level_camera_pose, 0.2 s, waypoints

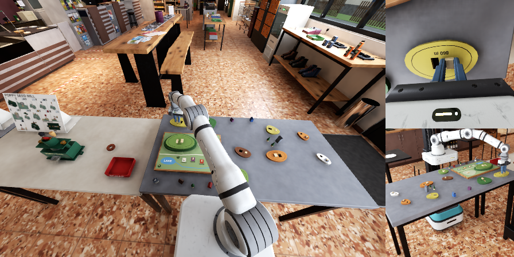R -123 720 735, 0 100 1, -98 0 22, 17. Base. Camera 746, 0 74 67, 100 0 0
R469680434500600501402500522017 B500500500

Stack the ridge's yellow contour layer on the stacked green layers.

R469677434500600501402499522009
